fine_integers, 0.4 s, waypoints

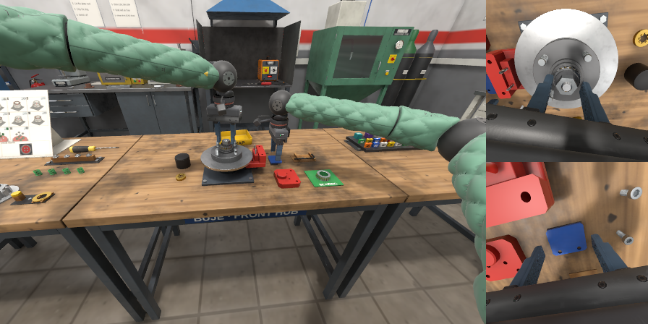R 798 -216 43, 0 0 -100, 100 -1 0, 72. L 753 -9 137, 0 1 -100, 32 95 1, 42. Base. Head -6 31. Camera 153 -11 409, 85 -9 -53, -10 -99 0
79779,-21588,4294,-22275,-22091,13,7214,75332,-857,13676,5028,30993,113,4197,0,0,0,-1011,5446

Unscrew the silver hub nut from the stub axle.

79812,-21578,4270,-22294,-22132,72,7214,75389,-915,13580,17897,25799,28,4196,-8,-20,-3,-1015,5446
